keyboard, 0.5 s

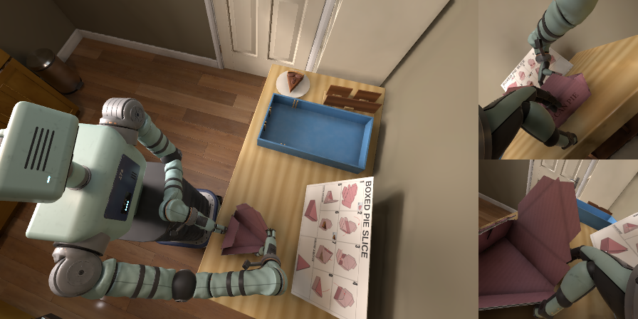R 28 938 -8, -33 94 10, 48 7 88, 81, tips 13 -8 103, 17 91 102, 4 91 103. L -151 932 44, 33 94 -10, -90 34 28, 51, tips 12 -7 105, 18 -71 105, 3 -71 105. Base. Camera 971, -6 94 34, 100 6 0

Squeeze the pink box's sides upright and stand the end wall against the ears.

R> a1 r3 x2 thumb 0 4 2 index 0 -4 2 middle 0 -3 1
